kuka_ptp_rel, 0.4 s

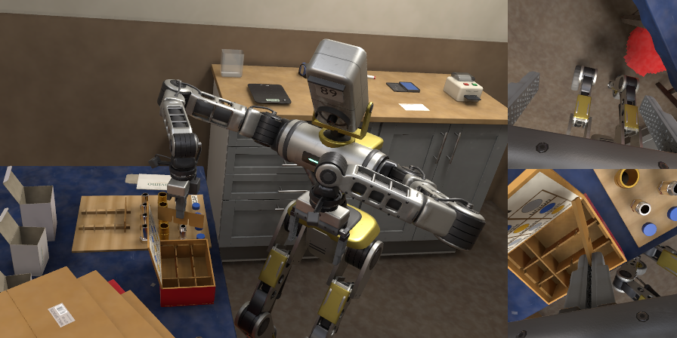R joints 116 56 -110 112 -76 88 -63, 405 -241 175, 0 -1 -100, -90 -44 1, 2. L joints 111 42 -85 110 -68 102 -109, 376 147 263, 0 0 -100, 0 -100 0, 110. Torso joints 364. Base. Camera 1248 521 995, -72 -47 -50, -59 80 11

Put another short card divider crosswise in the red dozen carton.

R: PTP_REL {A1 -7.71, A2 -12.32, A3 -0.22, A4 -8.19, A5 -2.71, A6 -6.50, A7 -12.17}
R: GRIP(0.0)
L: PTP_REL {A1 0.05, A2 -0.07, A3 0.02, A4 0.02, A5 0.04, A6 0.02, A7 0.10}
